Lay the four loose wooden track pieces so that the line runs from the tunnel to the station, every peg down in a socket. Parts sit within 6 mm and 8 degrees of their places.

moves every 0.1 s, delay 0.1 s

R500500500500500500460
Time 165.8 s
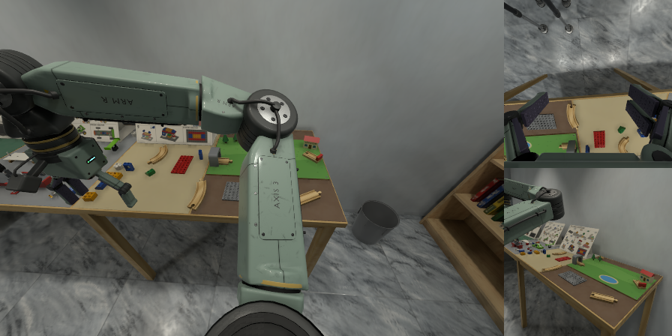C541 R420581312500600500401500515120e506542325

R503503506500500500460
R508509514500500500460
R514516526500499500460
R519522536500498500460
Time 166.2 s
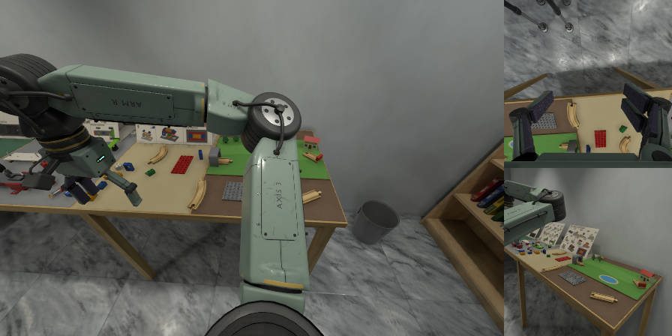C541 R422584316500600500401500515104e508544325

R523526543500498500460
R524527544500498500461
R524528545500498500500
R524528546500498500500
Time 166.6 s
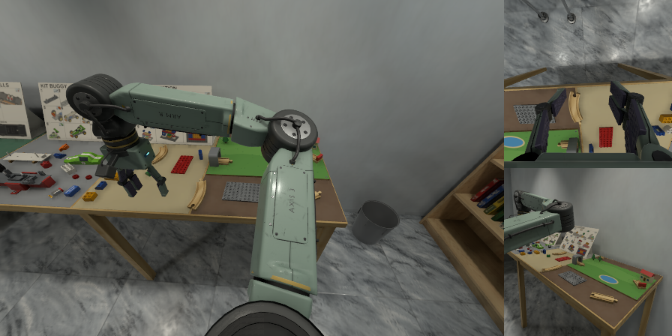C541 R432595335500600499401500512068e518552328

R524528545501498500500
R525528545501498500500
R524529544501497500500
R523532543
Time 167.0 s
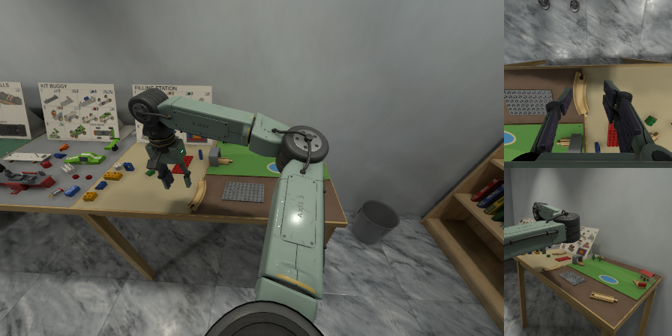C541 R442608354500600499400500508052e527562329

R518535534501499500500
R511539521501499500500
R505535510
R501525504
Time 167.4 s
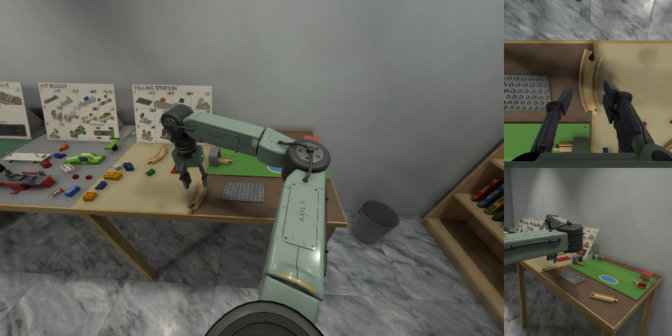C541 R449624367500600499400500506052e531570329

R500514501
R500508499
R500503499500500500500
hold
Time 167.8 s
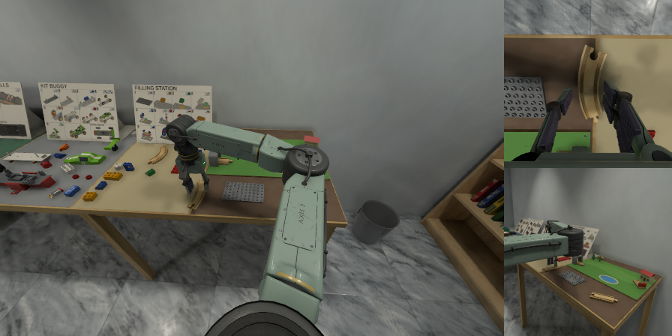C541 R449629367500600500400500506052e531574329

hold
R500500500
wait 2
R499504500
R499509500500499500500
R499512500
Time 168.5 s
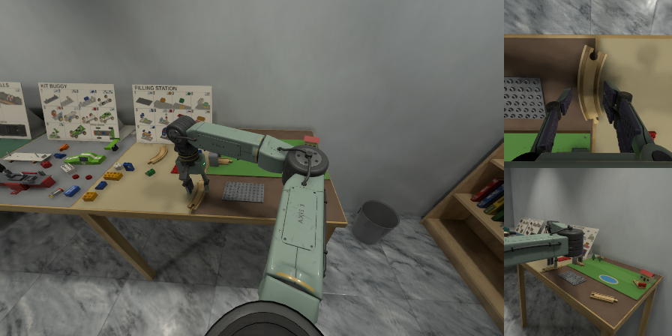C541 R449631367500600500400500506052e531574329

R499513500
R499510500
R500507500
hold
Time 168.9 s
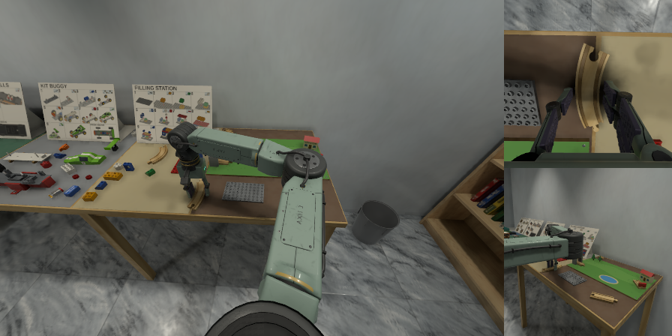C541 R449635367500600500400500505052e531577330

hold
R500500500500500500476
hold
hold
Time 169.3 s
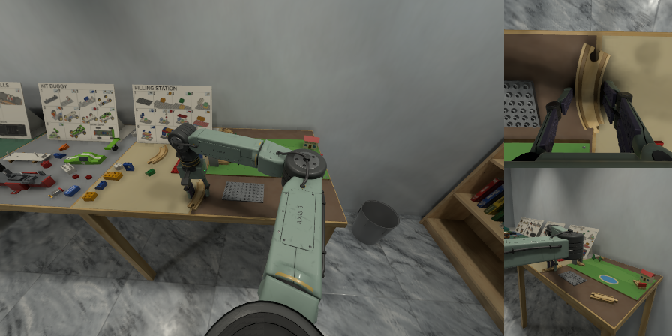C541 R449636367500600500400500505051e531577330

hold
hold
hold
hold
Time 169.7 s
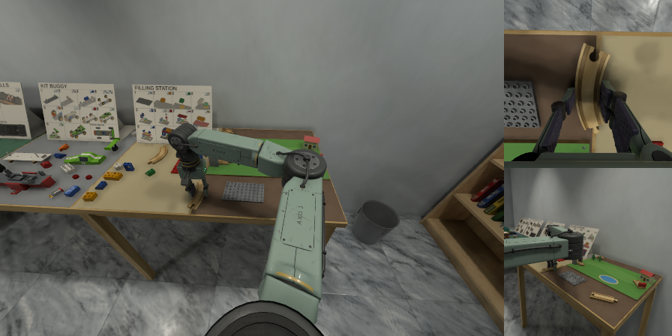C541 R449636367500600500400500505040e531577330

hold
hold
hold
R500488500
R501474499
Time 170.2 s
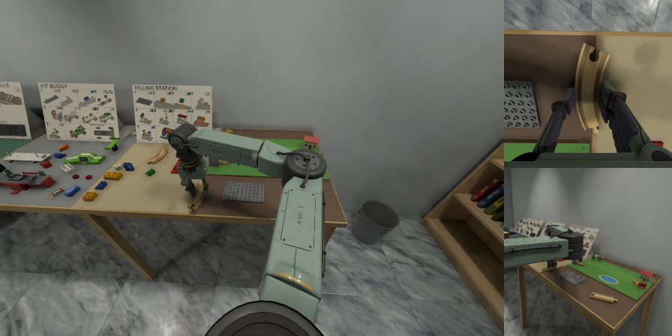C541 R449636367500600500400500505040e531577330

R505460496500503500500
R511455492500506500500
R525464482500511500500
R539479472499515500500
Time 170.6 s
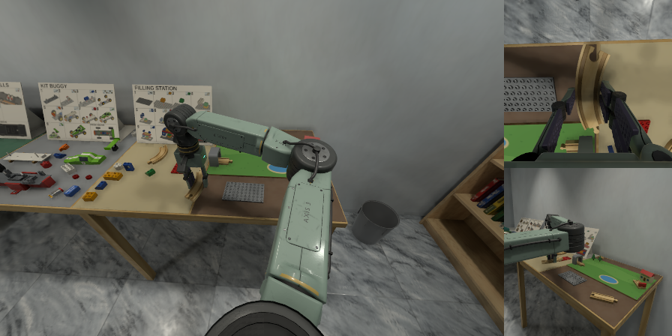C541 R452618364499600501401499511040e533569328

R547491467499519500500
R549498466499522499500
R548500466499522499500
R549501465499522500500
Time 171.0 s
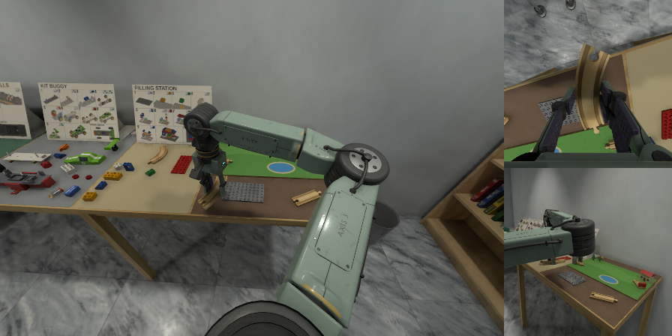C541 R472615350500600501408500540040e553565317

R549501465499521500500
R546501466498520500500
R540500470498516500500
R534500475499511499500
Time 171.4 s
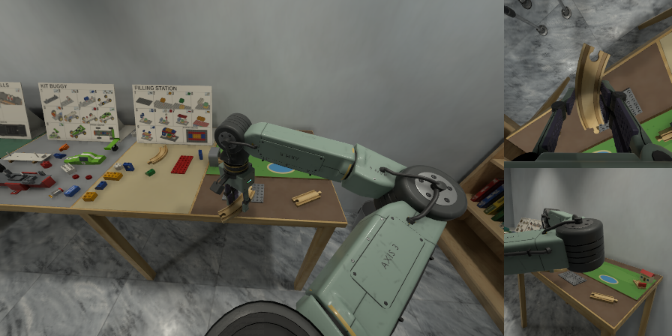C541 R492615336500600501424499565040e572565300

R524500483499507499500
R516501489499504500500
R508501494
R503500498500501500500
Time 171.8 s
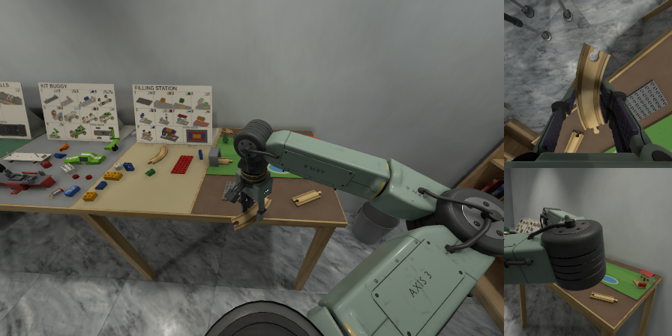C541 R502615329500600500430500572040e581566287

hold
hold
hold
B501502499
B503505497
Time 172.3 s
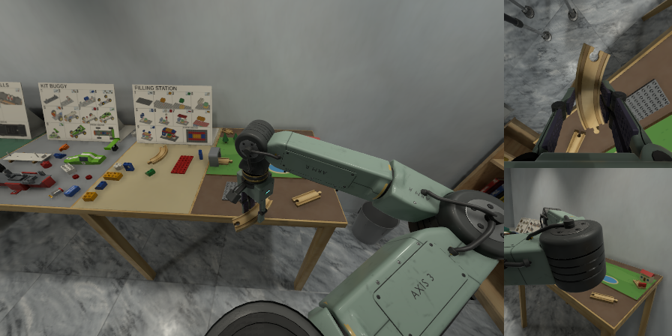C541 R502615329500600500431500572040e581566286

B506510494
R500501500 B508514492
B510518490
B512521488
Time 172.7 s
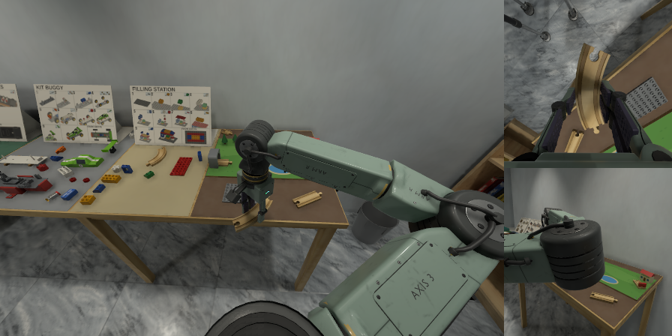C541 R502615329500600500431500572040e581566286

B514524486
B516527484
B518531482
B519534481
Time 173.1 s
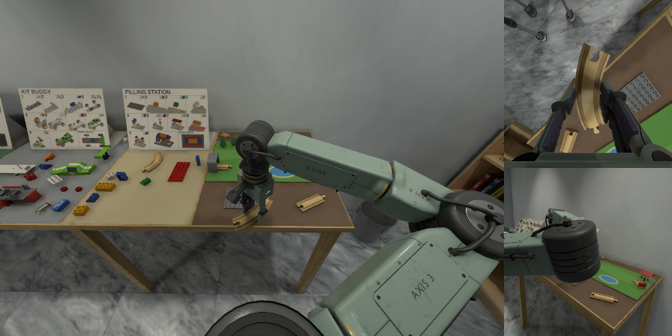C541 R502615329500600500431500572040e581566286

B520535480
B522538478
B523539477
B524541476
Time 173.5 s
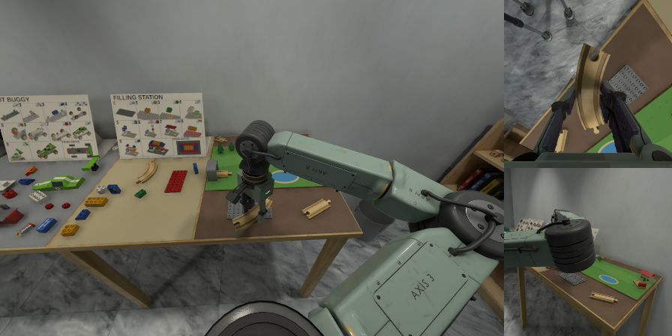C541 R502615329500600500431500572040e581566286

B525542475
B526543475
B526544475
B526543475
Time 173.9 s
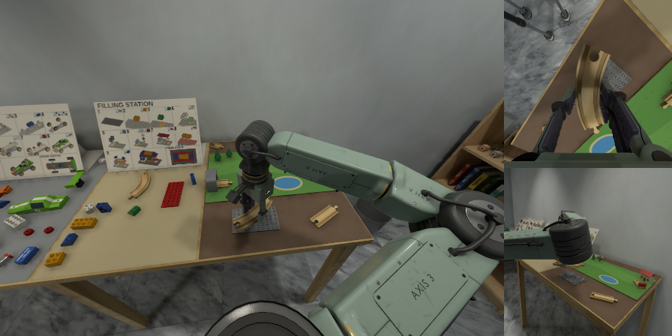C541 R502615329500600500431500572040e581566286

B526544474
B525542475
B524541476
B524540477
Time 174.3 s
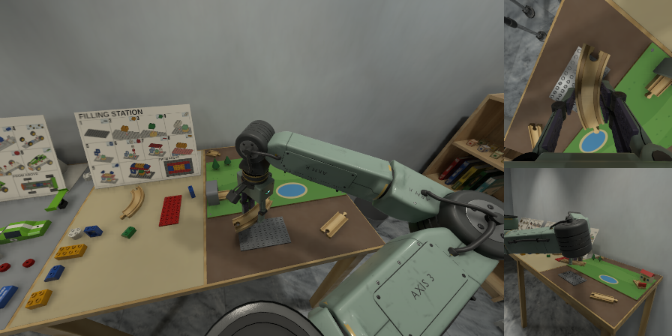C541 R502615329500600500431500572040e581566286

B523540477
B522537478
B520534480
B519532481
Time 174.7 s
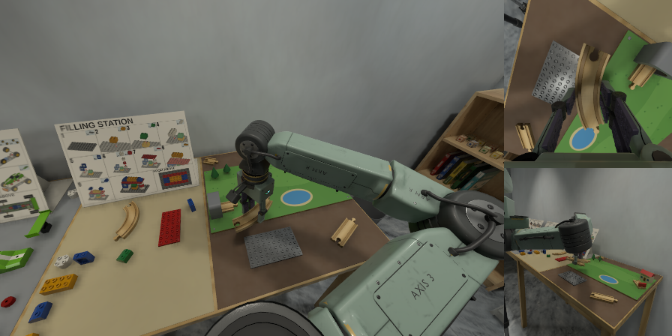C541 R502615329500600500431500572040e581566286

B517529483
B515526485
B513523487
B511520489
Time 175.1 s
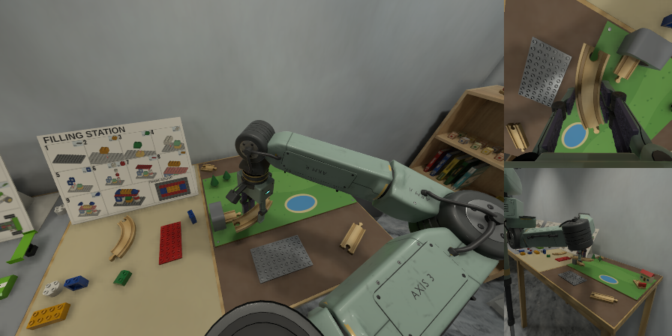C541 R502615329500600500431500572040e581566286

B509516491
B506511493
B505508495
hold
